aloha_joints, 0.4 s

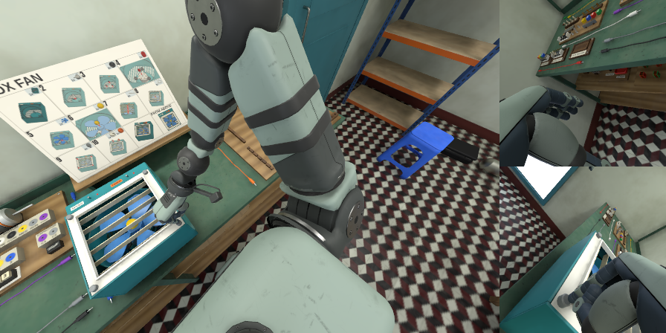R joints 147 -1 9 133 -38 -2 -72, 339 -11 157, 1 11 -99, 9 99 11, 0, tips 17 37 67, 14 41 105, 5 36 63, -8 34 55. L joints 153 33 -103 127 -58 8 -34, 141 590 168, 0 0 -100, -63 -78 0, 81, tips 13 10 103, 18 -89 104, 3 -89 105, -11 -90 102. Torso joints 720. Base. Head -48 57. Camera 99 -49 640, 36 -40 -84, -74 -68 0
[2.670, 0.579, -1.802, 2.212, -1.013, 0.147, -0.590, 1.00, 0.013, 0.010, 0.103, 0.018, -0.089, 0.104, 0.003, -0.089, 0.105, -0.011, -0.090, 0.102, 2.558, -0.016, 0.152, 2.328, -0.664, -0.030, -1.259, 0.00, 0.017, 0.037, 0.067, 0.014, 0.041, 0.105, 0.005, 0.036, 0.063, -0.008, 0.034, 0.055, 0.720, 0.000, 0.000, 0.000, -0.829, 0.998]

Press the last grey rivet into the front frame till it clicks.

[2.667, 0.575, -1.798, 2.213, -1.011, 0.148, -0.587, 1.00, 0.013, 0.010, 0.103, 0.018, -0.089, 0.104, 0.003, -0.089, 0.105, -0.011, -0.090, 0.102, 2.492, -0.023, 0.150, 2.314, -0.663, 0.011, -1.294, 0.00, 0.018, 0.037, 0.068, 0.014, 0.041, 0.105, 0.005, 0.037, 0.063, -0.008, 0.034, 0.055, 0.720, 0.000, 0.000, 0.000, -0.829, 0.998]
